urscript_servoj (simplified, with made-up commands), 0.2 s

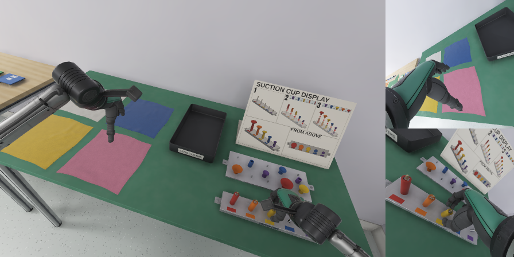R joints 5 70 -7 131 35 -76 63, 446 -320 48, 4 -1 -100, 95 -32 4, 34, tips 15 22 124, 24 71 125, 6 71 125, -10 40 63, -21 40 57. L joints 90 43 -64 90 59 -84 42, 623 192 228, 0 0 -100, -100 -1 0, 96, tips 15 12 123, 21 -106 124, 4 -106 125, -13 -107 122, -28 -104 102. Torso joints 243. Base. Camera 191 21 619, 74 -11 -67, -4 -99 11
right: servoj([0.0809, 1.2270, -0.1293, 2.2947, 0.6039, -1.3251, 1.0935])
right: rq_move(165)
right: set_thumb([0.015, 0.022, 0.124])
right: set_index([0.024, 0.071, 0.125])
right: set_middle([0.006, 0.071, 0.125])
right: set_ring([-0.010, 0.040, 0.063])
right: set_little([-0.021, 0.040, 0.057])
left: servoj([1.5779, 0.7495, -1.1152, 1.5661, 1.0307, -1.4609, 0.7262])
left: rq_move(0)
left: set_thumb([0.015, 0.012, 0.123])
left: set_index([0.021, -0.106, 0.124])
left: set_middle([0.004, -0.106, 0.125])
left: set_ring([-0.013, -0.107, 0.122])
left: set_little([-0.028, -0.104, 0.102])
set_torso([0.243])
set_base([0.000, 0.000, 0.0000])

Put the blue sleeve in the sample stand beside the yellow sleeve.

right: rq_move(164)
right: set_ring([-0.010, 0.040, 0.066])
right: set_little([-0.021, 0.040, 0.059])
